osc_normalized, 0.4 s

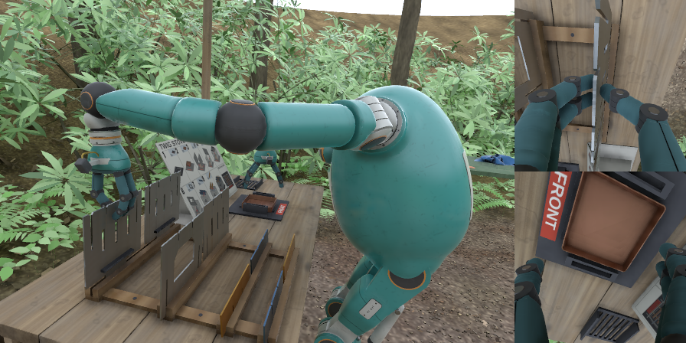R 426 -91 90, 2 -2 -100, 80 60 0, 126, tips 0 -75 146, 12 74 147, -12 74 147. L 508 545 176, -8 -1 -100, 98 17 -8, 2, tips 0 8 146, 12 -11 147, -12 -11 147. Base. Camera -19 989 448, 39 -88 -25, -91 -42 6

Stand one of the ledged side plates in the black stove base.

[-0.003, -0.227, 0.231, -0.029, -0.045, 0.718, -1.00, 0.000, 0.000, 0.000, 0.000, 0.000, 0.000, 0.000, 0.000, 0.000, 0.000, 0.000, 0.000, 0.000, 0.000, 0.000, 1.00, 0.000, -0.102, -0.065, 0.000, 0.073, -0.039, 0.000, 0.073, -0.039, 0.000, 0.000, 0.000]
